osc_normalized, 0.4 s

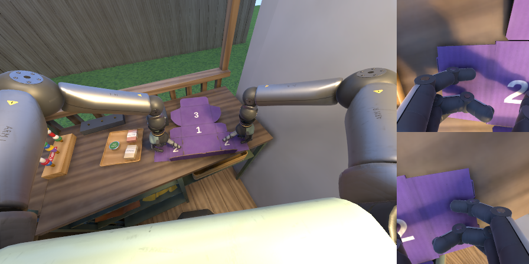R 522 -316 13, 1 -15 -99, -9 -99 14, 64, tips 0 -103 126, 23 -7 135, 0 -21 98, -23 -7 134. L 523 150 15, 2 13 -99, -7 -99 -13, 60, tips 0 99 130, 23 7 134, 0 22 97, -23 7 134. Base. Head -7 53. Camera 128 -9 656, 59 -8 -80, -12 -99 0

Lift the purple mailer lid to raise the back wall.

[0.035, -0.003, 0.155, 0.000, 0.000, 0.000, 0.30, 0.000, 0.029, 0.020, 0.000, 0.000, 0.000, 0.000, 0.000, 0.000, 0.000, 0.000, 0.000, -0.037, -0.003, -0.037, -0.056, 0.012, 0.069, 0.26, 0.000, 0.022, -0.015, 0.000, 0.000, 0.000, 0.000, 0.000, 0.000, 0.000, 0.000, 0.000, -0.001, 0.001, 0.002, 0.000, 0.000]
